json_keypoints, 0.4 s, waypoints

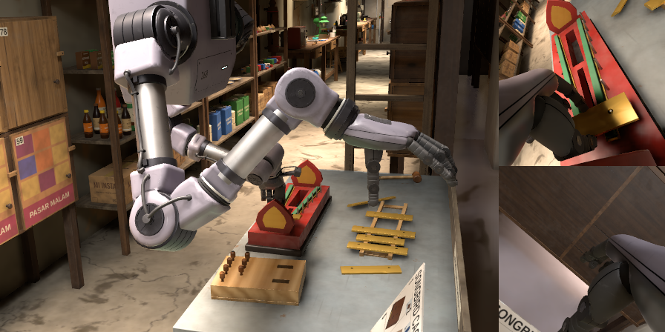R 522 -326 439, 36 1 -93, 92 14 36, 96, tips 15 -12 123, 26 105 124, 5 106 125, -16 106 122, -40 102 103. L 120 371 93, 2 -11 -99, 17 -98 11, 20, tips 15 -22 124, 23 -70 125, 5 -45 63, -12 -43 56, -28 -40 51. Base. Camera 551 -1191 728, -30 91 -29, 95 31 -3
{"right": {"points": [478.7, -326.9, 551.0, 467.9, -334.0, 418.4, 575.2, -318.0, 459.5], "thumb": [15.0, -12.1, 123.1], "index": [25.9, 105.4, 124.4], "middle": [5.0, 106.3, 125.3], "ring": [-16.1, 106.2, 121.7], "little": [-39.7, 102.0, 103.2]}, "left": {"points": [117.2, 383.6, 211.8, 123.4, 350.8, 94.8, 116.8, 390.2, 90.3], "thumb": [14.6, -22.2, 124.3], "index": [22.5, -69.7, 125.5], "middle": [5.0, -45.0, 62.9], "ring": [-11.8, -43.0, 55.6], "little": [-27.7, -39.8, 51.1]}, "base": [0.0, 0.0, 0.000]}

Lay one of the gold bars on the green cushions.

{"right": {"points": [478.8, -326.7, 550.7, 468.1, -333.8, 418.0, 575.3, -317.8, 459.2]}, "left": {"points": [118.1, 383.4, 205.9, 123.2, 358.0, 88.1, 119.0, 382.5, 85.3], "thumb": [21.4, -57.6, 112.0], "index": [19.5, -34.9, 110.5], "middle": [5.0, -44.6, 63.2], "ring": [-11.6, -42.4, 55.8], "little": [-27.3, -39.4, 51.2]}, "base": [-0.2, 0.0, 0.000]}
